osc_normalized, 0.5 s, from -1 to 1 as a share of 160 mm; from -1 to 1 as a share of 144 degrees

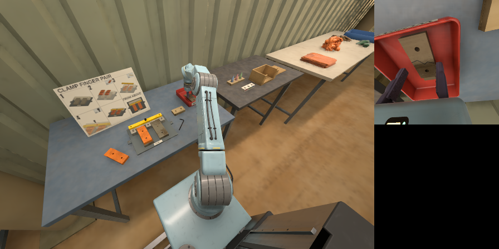R 669 -305 51, -1 0 -100, -1 100 0, 61. Base. Camera 5 142 636, 55 -36 -76, -55 -84 0

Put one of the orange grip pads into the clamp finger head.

[-0.280, 0.423, 0.316, 0.003, -0.001, 0.035, -0.70, 0.000, 0.000, 0.000]
